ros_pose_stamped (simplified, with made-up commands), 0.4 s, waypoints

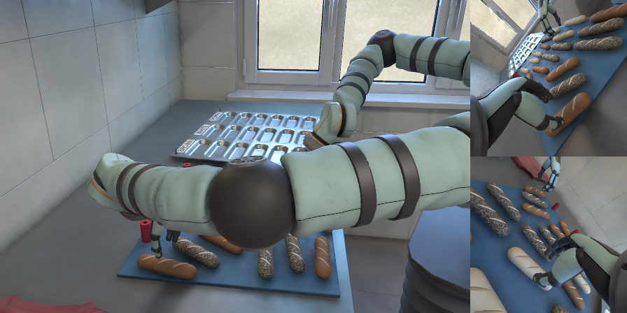R 473 -10 822, 0 0 -100, 80 60 0, 40, tips 13 13 104, 18 66 105, 4 66 105. L 587 298 825, 0 -1 -100, -22 98 -1, 40, tips 13 -13 104, 18 -66 105, 4 -66 105. Base. Camera 127 760 1270, 50 -77 -39, -84 -54 -1
right_pose: {position: {x: 0.4728, y: -0.0102, z: 0.8225}, orientation: {x: -0.449, y: -0.894, z: -0.001, w: 0.000}}
right_gripper: {position: 0.0401}
right_thumb: {thumb_x: 0.0128, thumb_y: 0.0130, thumb_z: 0.1044}
right_index: {index_x: 0.0177, index_y: 0.0656, index_z: 0.1052}
right_middle: {middle_x: 0.0035, middle_y: 0.0657, middle_z: 0.1051}
left_pose: {position: {x: 0.5871, y: 0.2979, z: 0.8246}, orientation: {x: 0.111, y: -0.994, z: 0.003, w: 0.001}}
left_gripper: {position: 0.0404}
left_thumb: {thumb_x: 0.0127, thumb_y: -0.0128, thumb_z: 0.1044}
left_index: {index_x: 0.0177, index_y: -0.0656, index_z: 0.1054}
left_middle: {middle_x: 0.0036, middle_y: -0.0659, middle_z: 0.1051}
base: {forward: 0.0000, left: 0.0000, turn_left: 0.000}

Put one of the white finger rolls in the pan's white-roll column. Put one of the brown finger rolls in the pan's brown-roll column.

right_pose: {position: {x: 0.4714, y: -0.0091, z: 0.7962}, orientation: {x: -0.452, y: -0.892, z: 0.000, w: 0.001}}
right_gripper: {position: 0.0400}
right_thumb: {thumb_x: 0.0129, thumb_y: 0.0126, thumb_z: 0.1042}
right_index: {index_x: 0.0176, index_y: 0.0657, index_z: 0.1051}
right_middle: {middle_x: 0.0035, middle_y: 0.0660, middle_z: 0.1049}
left_pose: {position: {x: 0.5868, y: 0.3010, z: 0.7986}, orientation: {x: 0.113, y: -0.994, z: 0.002, w: 0.000}}
left_gripper: {position: 0.0406}
left_thumb: {thumb_x: 0.0129, thumb_y: -0.0131, thumb_z: 0.1046}
left_index: {index_x: 0.0177, index_y: -0.0656, index_z: 0.1055}
left_middle: {middle_x: 0.0036, middle_y: -0.0660, middle_z: 0.1049}
base: {forward: 0.0000, left: 0.0003, turn_left: 0.000}
